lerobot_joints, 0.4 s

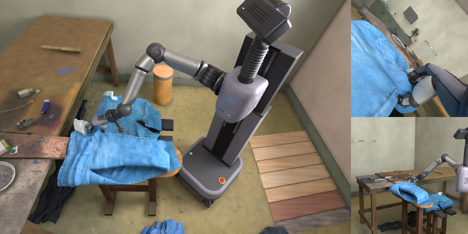R joints 126 49 13 92 27 39 -57, 597 -411 745, 32 -21 -92, 78 -50 38, 39, tips 11 7 104, 18 58 106, 4 58 105, -10 50 103. Torso joints 603. Camera 768 225 1548, -51 -41 -76, -70 71 8
{"j1.pos": 125.9, "j2.pos": 48.7, "j3.pos": 13.4, "j4.pos": 91.6, "j5.pos": 27.0, "j6.pos": 39.2, "j7.pos": -56.5, "grip.pos": 48, "thumb_x.pos": 10.5, "thumb_y.pos": 6.5, "thumb_z.pos": 104.1, "index_x.pos": 17.9, "index_y.pos": 58.1, "index_z.pos": 105.8, "middle_x.pos": 3.6, "middle_y.pos": 57.7, "middle_z.pos": 105.1, "ring_x.pos": -10.4, "ring_y.pos": 50.3, "ring_z.pos": 102.8, "t1.pos": 603.0}

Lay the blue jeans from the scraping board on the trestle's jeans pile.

{"j1.pos": 125.1, "j2.pos": 48.4, "j3.pos": 13.6, "j4.pos": 90.9, "j5.pos": 27.4, "j6.pos": 38.7, "j7.pos": -56.5, "grip.pos": 1, "thumb_x.pos": 15.5, "thumb_y.pos": 48.1, "thumb_z.pos": 92.8, "index_x.pos": 16.3, "index_y.pos": 32.9, "index_z.pos": 97.4, "middle_x.pos": 3.6, "middle_y.pos": 42.7, "middle_z.pos": 100.7, "ring_x.pos": -10.4, "ring_y.pos": 46.3, "ring_z.pos": 102.5, "t1.pos": 602.7}
